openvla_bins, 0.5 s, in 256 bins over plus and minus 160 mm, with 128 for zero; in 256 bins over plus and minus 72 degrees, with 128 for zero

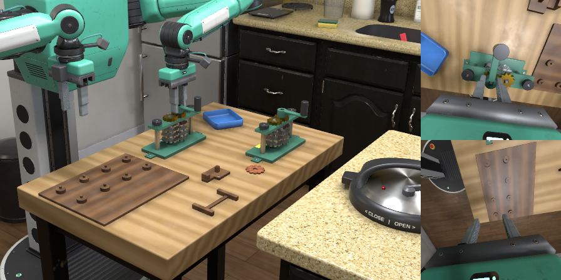R -327 -78 1417, -1 92 39, 80 24 -55, 53. L -92 -94 1691, 1 92 38, -60 31 -74, 25. Base. Camera 699, 1 -92 -40

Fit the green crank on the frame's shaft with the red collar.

128 128 128 128 128 128 122 129 125 127 128 128 128 85 128 128 128
